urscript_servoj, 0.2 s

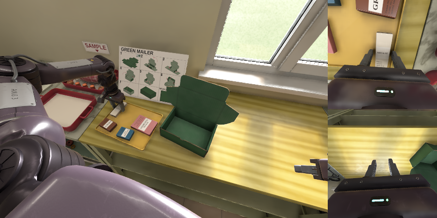R joints 114 77 -103 129 -77 0 122, 439 -270 1060, 33 12 -94, -34 94 0, 35. L joints 99 73 -122 76 -67 8 99, 442 537 884, 0 -1 -100, -10 100 -1, 55. Torso joints 768. Base. Head 30 49. Camera 123 40 1476, 57 33 -75, 50 -87 0
servoj([1.9842, 1.3500, -1.7921, 2.2436, -1.3514, -0.0023, 2.1237]) # right
rq_move(174) # right
servoj([1.7308, 1.2811, -2.1369, 1.3273, -1.1763, 0.1461, 1.7290]) # left
rq_move(128) # left
set_torso([0.768])
set_base([0.000, 0.000, 0.0000])
set_head([0.5222, 0.8516])

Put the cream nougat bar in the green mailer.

servoj([1.7300, 1.2792, -2.1371, 1.3240, -1.1766, 0.1481, 1.7279]) # left
rq_move(135) # left
set_base([0.000, 0.000, 0.0004])
set_head([0.5194, 0.8520])
